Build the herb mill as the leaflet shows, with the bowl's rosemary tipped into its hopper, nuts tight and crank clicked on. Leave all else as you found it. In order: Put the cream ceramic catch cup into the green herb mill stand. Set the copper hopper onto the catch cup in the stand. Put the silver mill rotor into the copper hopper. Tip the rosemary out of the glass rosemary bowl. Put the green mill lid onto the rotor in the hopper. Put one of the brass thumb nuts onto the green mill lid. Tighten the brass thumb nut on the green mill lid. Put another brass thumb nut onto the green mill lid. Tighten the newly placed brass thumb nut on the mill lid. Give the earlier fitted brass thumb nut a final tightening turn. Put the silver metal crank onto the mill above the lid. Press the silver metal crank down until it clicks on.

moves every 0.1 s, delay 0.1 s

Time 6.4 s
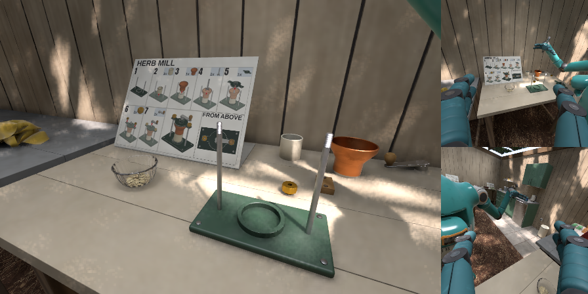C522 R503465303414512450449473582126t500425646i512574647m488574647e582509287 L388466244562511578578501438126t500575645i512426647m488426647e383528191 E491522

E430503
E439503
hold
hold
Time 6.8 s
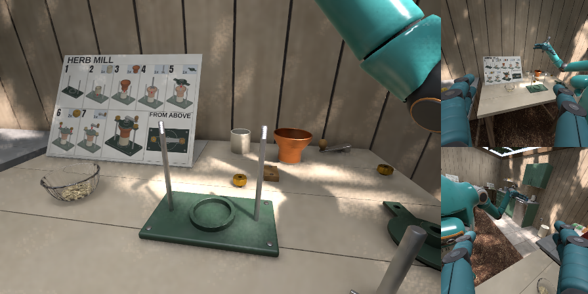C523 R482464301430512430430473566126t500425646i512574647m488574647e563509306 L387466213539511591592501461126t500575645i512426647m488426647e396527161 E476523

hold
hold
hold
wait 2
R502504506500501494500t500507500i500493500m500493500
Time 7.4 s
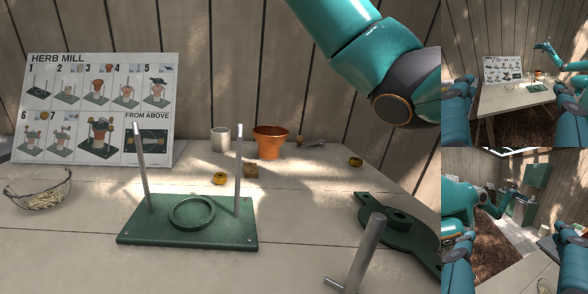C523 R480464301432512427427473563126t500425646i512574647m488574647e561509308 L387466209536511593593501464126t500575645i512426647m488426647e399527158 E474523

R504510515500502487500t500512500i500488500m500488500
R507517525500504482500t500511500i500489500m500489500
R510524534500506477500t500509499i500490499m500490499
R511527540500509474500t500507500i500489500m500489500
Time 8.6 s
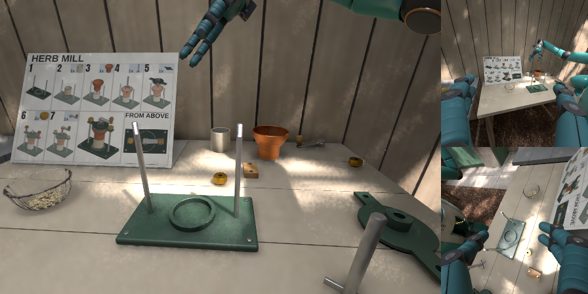C523 R493498346451578461477532592079t500449646i512545647m488545647e567479317 L387466209536511593593501464126t500575645i512426647m488426647e399527158 E474523

R510532541507525480500t500502499i500503500m500503500
R510533540508525482500
R509533540508525484500
R509534540509525485500
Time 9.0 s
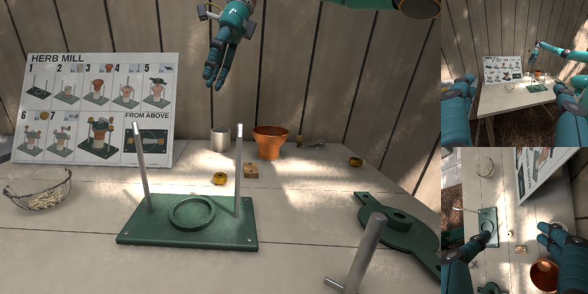C523 R499512365466593484521524595078t500452646i512547647m488547647e563476317 L387466209536511593593501464126t500575645i512426647m488426647e399527158 E474523

R508535539510524487500
R506533532510521491500
R503530524509518493500
R501525514506511496500
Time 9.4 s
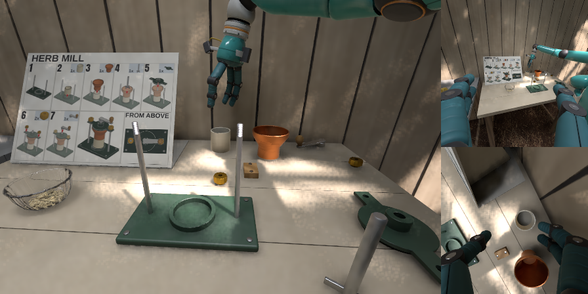C523 R503527381481598506554505584078t500452645i512547647m488547647e557479317 L387466209536511593593501464126t500575645i512426647m488426647e399527158 E474523

R499519506503505498500
R499510502
R498503500501501500500
hold
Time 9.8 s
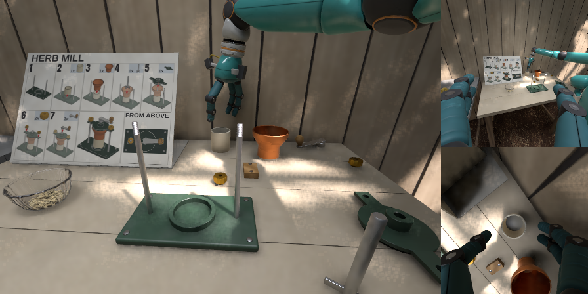C523 R504533384485598511561500579078t500452645i512547647m488547647e556481317 L387466209536511593593501464126t500575645i512426647m488426647e399527158 E474523

hold
hold
R499507500
R498515499500499500500
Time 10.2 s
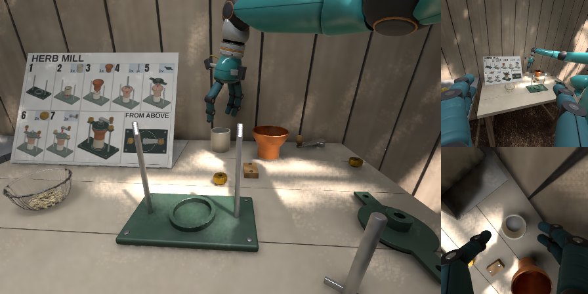C523 R503533384485598512561500579078t500452645i512547647m488547647e556482317 L387466209536511593593501464126t500575645i512426647m488426647e399527158 E474523

R498521499
R499522500
R499523500
R500522500
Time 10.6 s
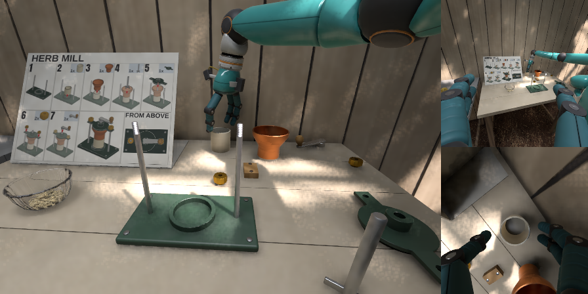C523 R503543383485598512561500580078t500452645i512547647m488547647e555486316 L387466209536511593593501464126t500575645i512426647m488426647e399527158 E474523

R500517500
R500511500
R500506500
hold
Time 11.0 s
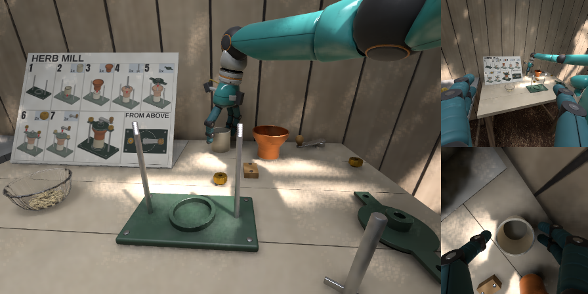C523 R503549383485598511561500580078t500452645i512547647m488547647e554489315 L387466209536511593593501464126t500575645i512426647m488426647e399527158 E474523

hold
Rt500504500i500496500m500496500
Rt500505500i500495500m500495500
hold
Rt500505500i500495500m500495500
Rt500504500i500495500m500495500
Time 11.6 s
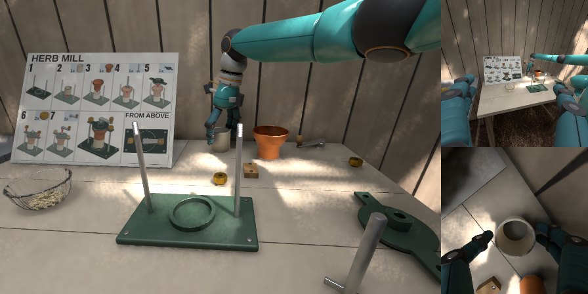C523 R503549383485598512561500580068t500457645i512542647m488542647e554489315 L387466209536511593593501464126t500575645i512426647m488426647e399527158 E474523

Rt500504500i500495500m500495500
Rt500505500i500495500m500495500
Rt500505500i500495500m500495500
Rt500505500i500495500m500495500
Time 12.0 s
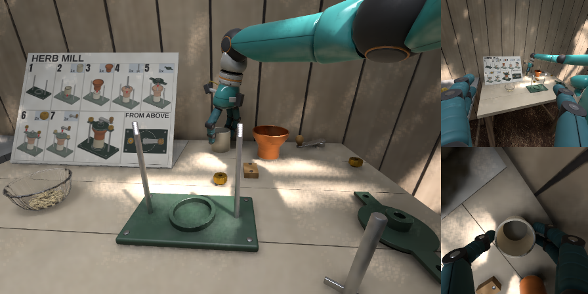C523 R503549383485598512561500580057t500462645i512537647m488537647e554489315 L387466209536511593593501464126t500575645i512426647m488426647e399527158 E474523

Rt500505500i500495500m500495500
Rt500505500i500495500m500495500
Rt500502500i500498500m500498500
Rt500509498i500493498m500493498
Rt500515496i500489497m500488497
Rt500517496i500487497m500487497
Rt500518496i500487498m500486498
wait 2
R500490500t500517496m500486497
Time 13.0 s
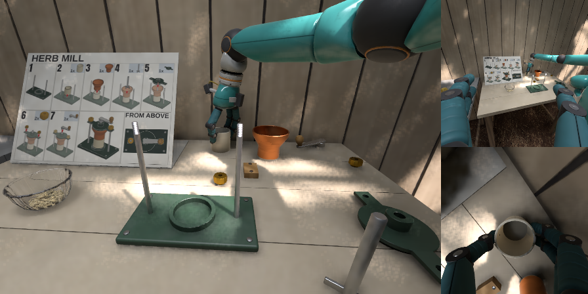C523 R503549383485598512561500580050t500466645i512533647m488533647e554489315 L387466209536511593593501464126t500575645i512426647m488426647e399527158 E474523

R500480498
R498476489500500501500
R497478477
R495480463
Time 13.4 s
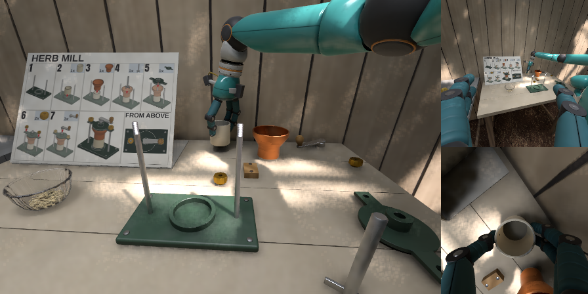C523 R502542380484598512561500580050t500466645i512533647m488533647e560487316 L387466209536511593593501464126t500575645i512426647m488426647e399527158 E474523

R493481452
R493485445499501500500e528501498
R492486443
R492488442
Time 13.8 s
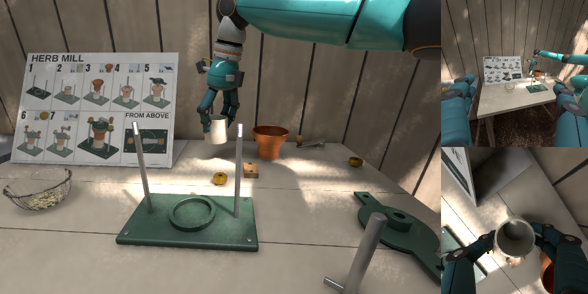C523 R499534359484598513561500579050t500466645i512533647m488533647e573488315 L387466209536511593593501464126t500575645i512426647m488426647e399527158 E474523

R491489441
R491491442
R491493442
R491495443
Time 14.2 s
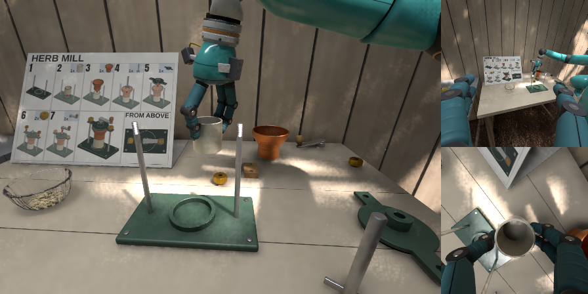C523 R495529334484598513561500579050t500466645i512533647m488533647e575490314 L387466209536511593593501464126t500575645i512426647m488426647e399527158 E474523

R491498446
R493503456e492505500
R495510468499501500500
R497518483
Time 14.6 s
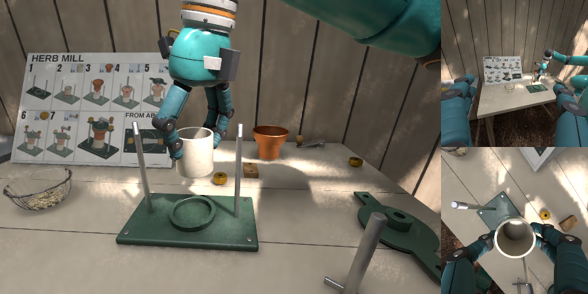C523 R491529313484598513562500579050t500466645i512533647m488533647e572493314 L387466209536511593593501464126t500575645i512426647m488426647e399527158 E474523

R499526494498500500500
R499524500
R499520500
R500511500
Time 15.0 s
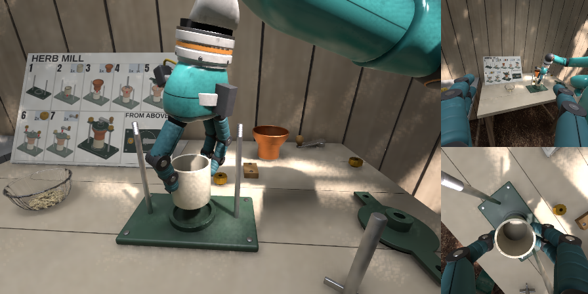C523 R491539310484598511562501578050t500466645i512533647m488533647e572498312 L387466209536511593593501464126t500575645i512426647m488426647e399527158 E474523

hold
hold
hold
hold
R499504501501500500500
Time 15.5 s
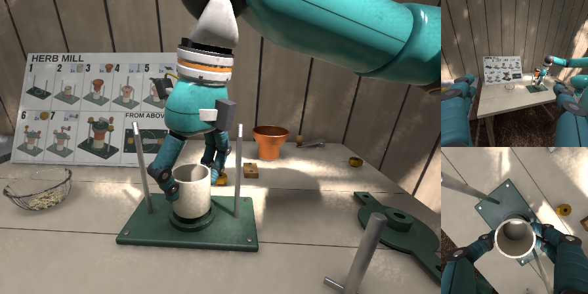C523 R491541310484598511562501578050t500466645i512533647m488533647e573499312 L387466209536511593593501464126t500575645i512426647m488426647e399527158 E474523

R499508502502500499500
R499508501
R500507500
R500507500
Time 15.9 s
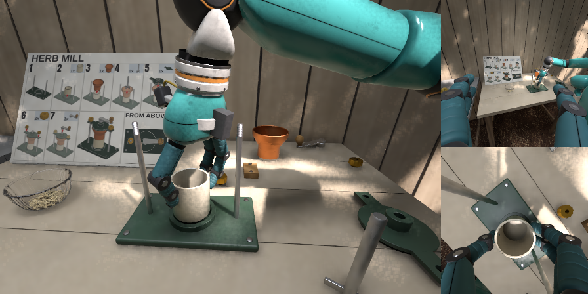C523 R490545311485598513562499578050t500466645i512533647m488533647e572500311 L387466209536511593593501464126t500575645i512426647m488426647e399527158 E474523

R500507500
R500504500
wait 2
Rt500509499i500493499m500493499
Rt500499500i500499500m500499500
Rt500498500i500502500m500501500
Rt500497500i500503500m500503500
Rt500497500i500504500m500504500
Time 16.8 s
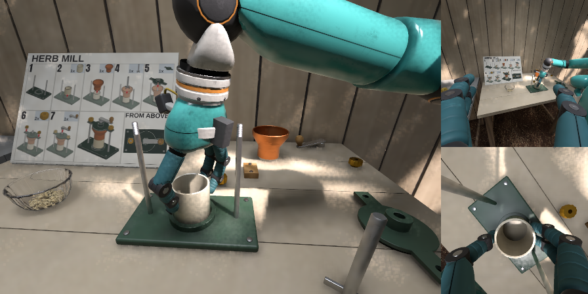C523 R490546311485598513562499578053t500464645i512534647m488535647e572501311 L387466209536511593593501464126t500575645i512426647m488426647e399527158 E474523

Rt500493500i500507500m500508500
Rt500494500m500506500
R500500500t500496500
hold
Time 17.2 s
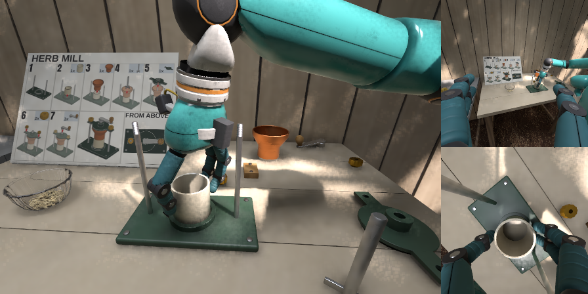C523 R490547311485598513562499578066t500458645i512541647m488541647e572501311 L387466209536511593593501464126t500575645i512426647m488426647e399527158 E474523

hold
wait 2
R500489500t500492500i500508500m500508500
R500477500t500483500i500517500m500516500
R502471502501501500500t500480500i500521500m500520500
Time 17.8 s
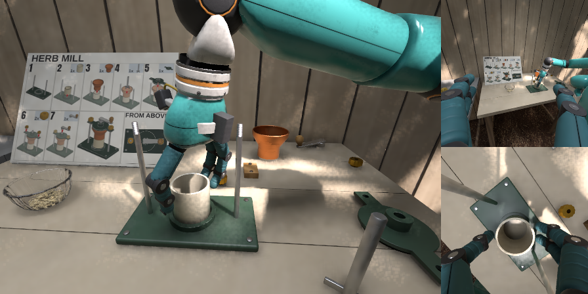C523 R490542311485598513562499578079t500451646i512548647m488548647e572499312 L387466209536511593593501464126t500575645i512426647m488426647e399527158 E474523

R505472506501503500500t500485500
R514476516502507500500i500508499
R523479527504510501500e523482502
R531483536505513502500
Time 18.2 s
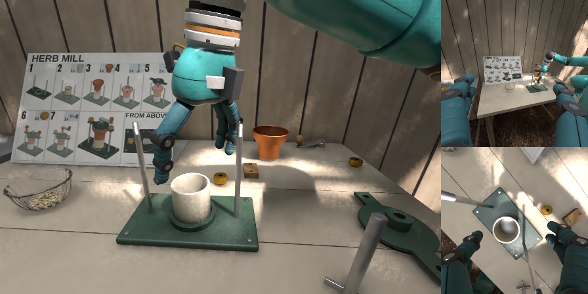C523 R496531317485597518569497572108t500437646i512563647m488562647e577492313 L387466209536511593593501464126t500575645i512426647m488426647e399527158 E474523

R536485542506516503500
R538489543507516503500
R538490544507516503500
R538492545507517504500
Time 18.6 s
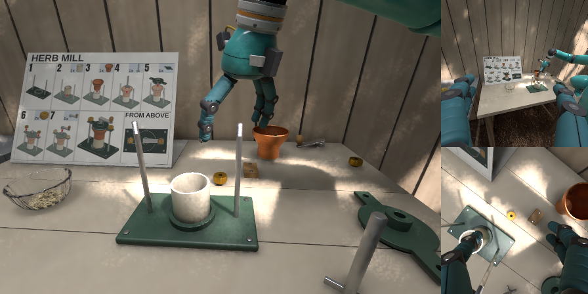C523 R513525336487594530584495553109t500437646i512563646m488562647e592487310 L387466209536511593593501464126t500575645i512426647m488426647e398527158 E474523

R538494545507516505500
R537497545507515505500e528490487
R536499544507515505500m500501500
R530504538506513505500
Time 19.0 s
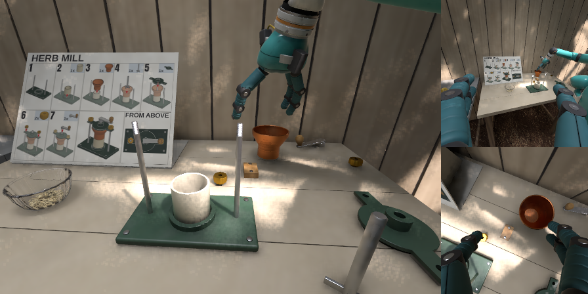C523 R529523356489590543595497531109t500436646i512563646m488562647e604483304 L387466209536511593593501464126t500575645i512426647m488426647e398527158 E474523

R522508530505509504500
R512512519504505502500
R504514509502503501500
R500510503
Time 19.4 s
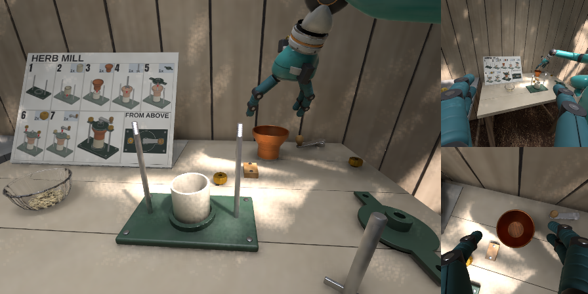C523 R536528365489587548598500522110t500436646i512563646m488563647e607485302 L387466209536511593593501464126t500575645i512426647m488426647e399527158 E474523

hold
hold
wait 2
R499505504
R498512509
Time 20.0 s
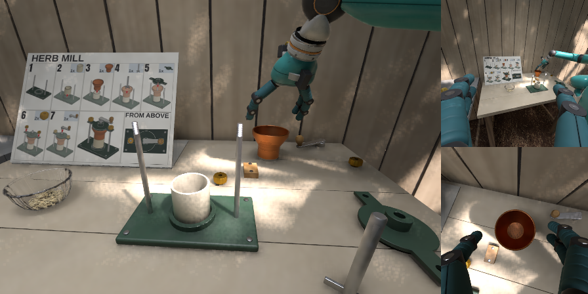C523 R536529366489587549598500522110t500436646i512563646m488563647e607486302 L387466209536511593593501464126t500575645i512426647m488426647e399527158 E474523

R498517510
R499520508
R499521504
R500520501
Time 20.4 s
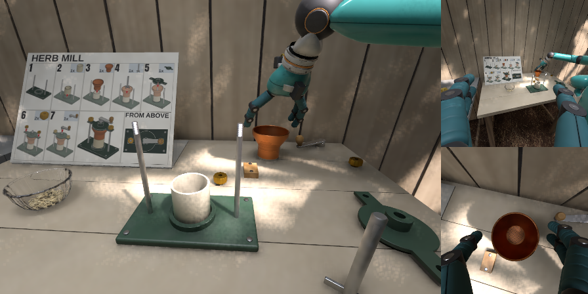C523 R535537369490587548598500522110t500436646i512563646m488563647e605491302 L387466209536511593593501464126t500575645i512426647m488426647e399527158 E474523

R500516500500500501500
R500511500
R500505500
hold
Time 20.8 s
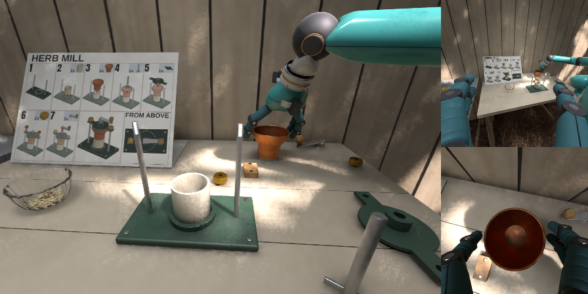C523 R535543370489587548598500522110t500436646i512563646m488563647e605493302 L387466209536511593593501464126t500575645i512426647m488426647e398527158 E474523

R500500500
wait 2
Rt500505500i500494500m500496500
hold
Ri500494500m500496500
Rt500502500i500494500m500496500
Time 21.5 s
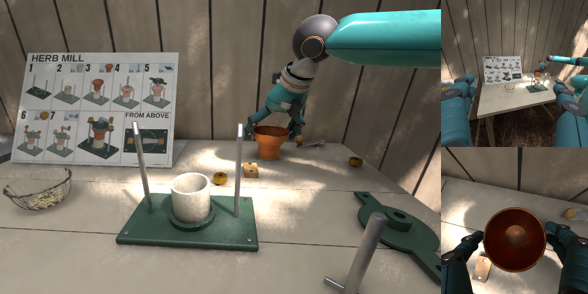C523 R535543370489587548598500522101t500441646i512558646m488560647e605493302 L387466209536511593593501464126t500575645i512426647m488426647e399527158 E474523

Rt500502500i500494500m500496500
Ri500494500m500496500
Rt500503500i500494500m500495500
Rt500503500i500494500m500495500
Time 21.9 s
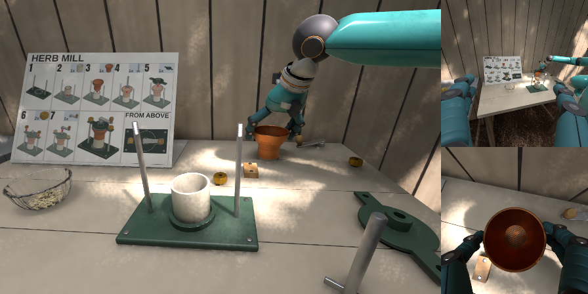C523 R535543370489587548598500522093t500443646i512551646m488555647e605493302 L387466209536511593593501464126t500575645i512426647m488426647e399527158 E474523

Rt500503500i500499500m500495500
Rt500504500m500495500
Rt500499500m500495500
Rm500495500
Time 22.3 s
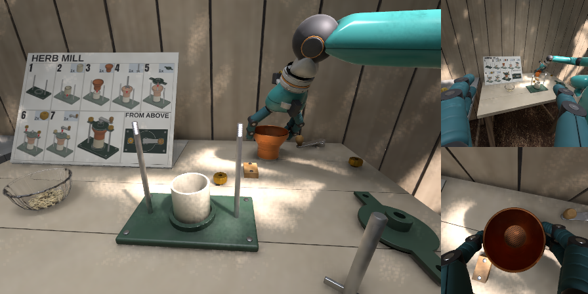C523 R535543370489587548598500522088t500445646i512551646m488549647e605493302 L387466209536511593593501464126t500575645i512426647m488426647e399527158 E474523

Rm500495500
Rm500495500
Rm500495500
Rt500509500i500494500
Rt500516500i500489501m500492500
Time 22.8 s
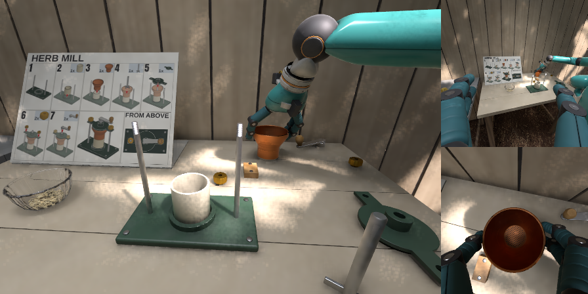C523 R535543370489587548598500522087t500444646i512550646m488545647e605493302 L387466209536511593593501464126t500575645i512426647m488426647e399527158 E474523

Rt500522499i500485500m500487499
Rm500486499
Rt500519499i500484499m500484498
Rm500484499
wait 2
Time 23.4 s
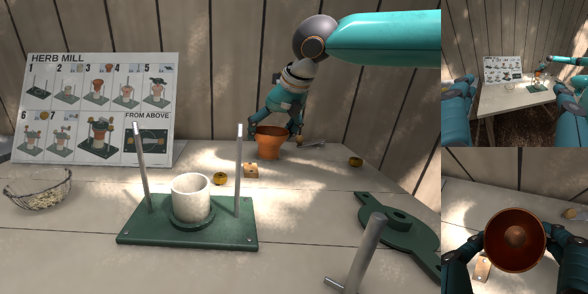C523 R535543370489587548598500522082t500448645i512549646m488545647e605493302 L387466209536511593593501464126t500575645i512426647m488426647e399527158 E474523

R500490500e501492502
R499481499e501487503
R495476494500497500500
R490476485500493500500
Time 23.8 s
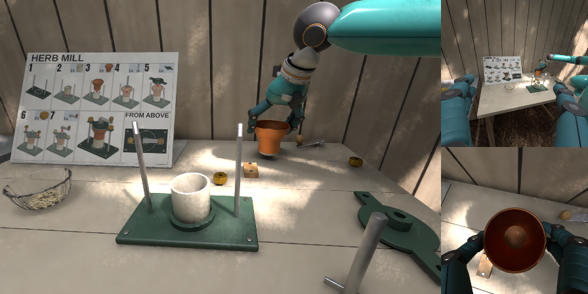C523 R534537368488587548597501524082t500448645i512549646m488545647e605489303 L387466209536511593593501464126t500575645i512426647m488426647e398527158 E474523

R483475475500490500500
R476475467500488500500
R472477462499486500500
R470477461499485500500
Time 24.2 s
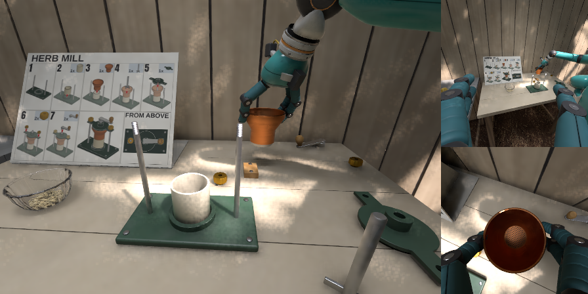C523 R524526355480587545591501540082t500448645i512549646m488545647e605486303 L387466209536511593593501464126t500575645i512426647m488426647e399527158 E474523

R470479461500485500500
R470481459500485500500
R470482459499485500500e485495509
R469483459499484500500e481495511
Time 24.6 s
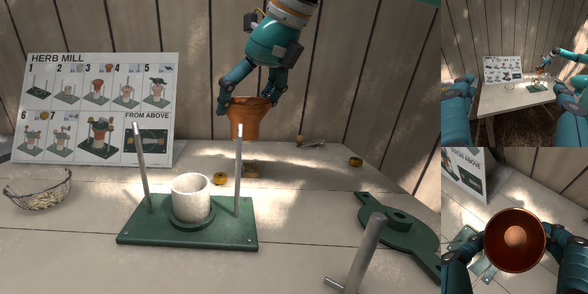C523 R510518338470587539580500560082t500448645i512549646m488545647e600485307 L387466209536511593593501464126t500575645i512426647m488426647e399527158 E474523

R468484459500484500500e477498511
R469486459500485500500e473500512
R471487461499486500500
R474494464499488500500
